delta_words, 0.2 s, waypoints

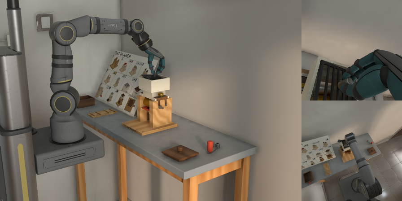R 17 358 1690, -9 100 4, 99 8 11, 7, tips 13 29 104, 20 48 106, 6 49 105. Base. Camera 610, 0 28 96, 100 1 0

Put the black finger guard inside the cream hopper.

R left 1 down 4 tipaway 0 close 7t501508498i499497499m500497499 B501499500
